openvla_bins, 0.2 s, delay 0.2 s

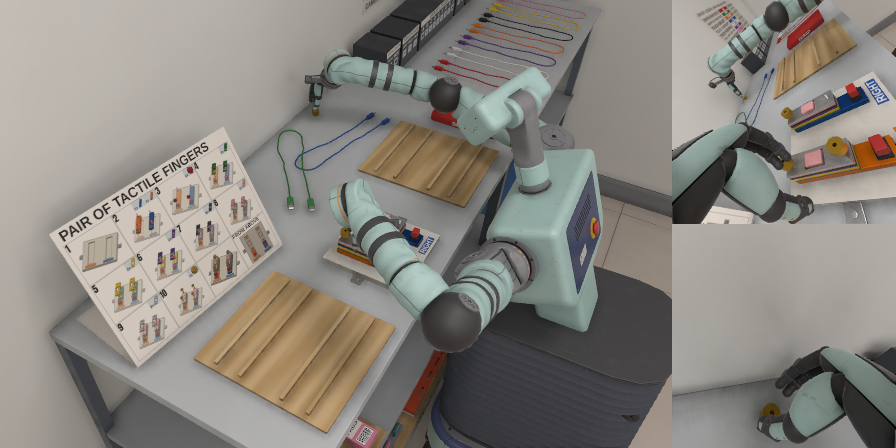R -65 -353 1791, -27 72 64, -17 -69 71, 32, tips 13 17 105, 17 62 105, 4 62 106. L 40 26 1288, -1 74 68, 1 68 -73, 42, tips 13 -12 105, 18 -66 105, 4 -67 105. Base. Camera 1847, 1 -74 -68

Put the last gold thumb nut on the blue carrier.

128 135 135 128 128 128 103 128 128 128 128 128 128 128 128 128 128 128 128 128 128 128 134 128 128 128 128 128 128 128 128 128 128 128 128
